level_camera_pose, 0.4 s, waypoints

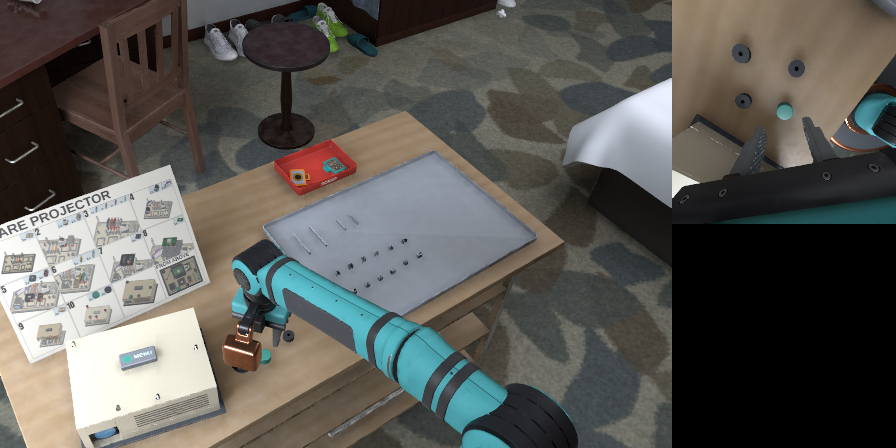R -89 1132 764, 0 100 0, 96 0 -27, 48. Camera 1216, 4 72 70, 100 -6 0
R478783441500600500596500473048

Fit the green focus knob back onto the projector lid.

R478800441500600500600500490048
